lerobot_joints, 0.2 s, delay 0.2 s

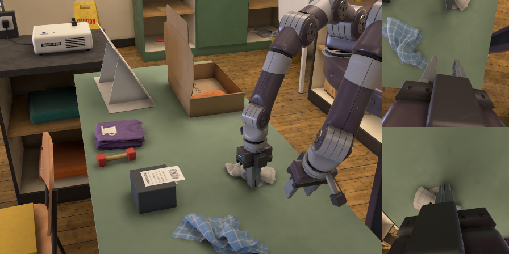R joints -32 63 27 57 0 35 -68, 463 63 20, -2 -1 -100, 98 17 -2, 2. L joints 31 43 24 80 33 53 -146, 448 305 153, 2 -50 -86, -100 0 -2, 41. Torso joints 811. Base. Camera 924 1137 815, -22 -86 -47, -97 25 -1
{"right_j1.pos": -31.9, "right_j2.pos": 63.1, "right_j3.pos": 26.8, "right_j4.pos": 56.8, "right_j5.pos": 0.2, "right_j6.pos": 34.6, "right_j7.pos": -68.1, "right_grip.pos": 3, "left_j1.pos": 30.7, "left_j2.pos": 43.4, "left_j3.pos": 24.4, "left_j4.pos": 79.6, "left_j5.pos": 33.3, "left_j6.pos": 53.2, "left_j7.pos": -146.4, "left_grip.pos": 44, "t1.pos": 811.1, "forward.pos": 0.0, "left.pos": 0.0, "turn_left.pos": 0.0}

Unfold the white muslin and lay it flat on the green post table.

{"right_j1.pos": -31.3, "right_j2.pos": 53.3, "right_j3.pos": 29.5, "right_j4.pos": 64.2, "right_j5.pos": 0.9, "right_j6.pos": 32.9, "right_j7.pos": -67.4, "right_grip.pos": 6, "left_j1.pos": 29.9, "left_j2.pos": 38.2, "left_j3.pos": 27.2, "left_j4.pos": 84.4, "left_j5.pos": 37.9, "left_j6.pos": 49.7, "left_j7.pos": -151.1, "left_grip.pos": 49, "t1.pos": 811.2, "forward.pos": 0.1, "left.pos": 0.1, "turn_left.pos": 0.0}
